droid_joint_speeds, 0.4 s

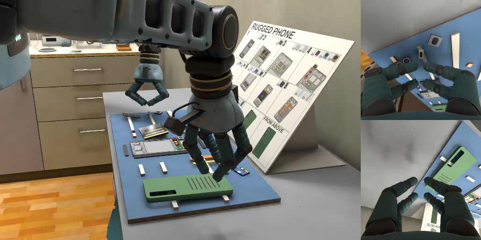R joints 114 73 -123 118 -91 67 103, 448 -290 116, 17 10 -98, -50 87 0, 12, tips 18 -14 131, 19 14 131, -19 14 131, -19 -14 131. L joints 60 63 -74 111 -93 78 23, 407 212 44, -10 -24 -96, 93 -37 0, 8, tips 19 12 109, 19 -12 110, -19 -12 109, -19 12 109. Torso joints 758. Base. Camera 263 -749 384, 23 90 -36, 97 -24 2

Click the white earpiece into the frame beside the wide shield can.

[0.00, 0.00, 0.00, 0.00, 0.00, 0.00, 0.00, 0.90, 0.000, 0.000, 0.000, 0.000, 0.000, 0.000, 0.000, 0.000, 0.000, 0.000, 0.000, 0.000, -0.07, -0.03, -0.04, -0.05, -0.08, -0.10, -0.03, 0.93, 0.000, 0.000, 0.000, 0.000, 0.000, 0.000, 0.000, 0.000, 0.000, 0.000, 0.000, 0.000, 0.000, 0.000, 0.000, 0.000]
